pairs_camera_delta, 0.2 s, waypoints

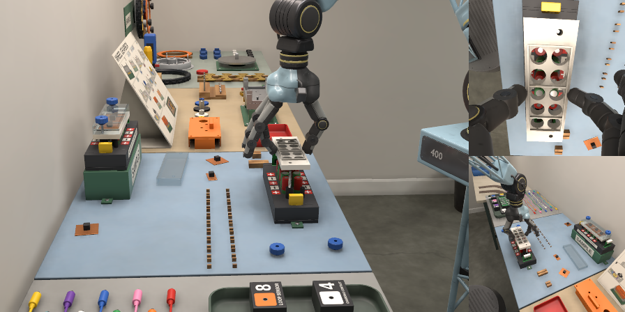R 124 -25 1292, -1 94 35, -100 1 -4, 54, tips 0 -39 176, 30 95 176, 0 38 178, -30 95 176. Camera 558, 0 -94 -35

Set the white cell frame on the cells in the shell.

position x=+0 y=+3 z=+0 grip=-14 thumb thumb_x=+0 thumb_y=+10 thumb_z=-2 index index_x=+0 index_y=+0 index_z=+0 middle middle_x=+0 middle_y=-15 middle_z=-3 ring ring_x=+0 ring_y=+0 ring_z=+0
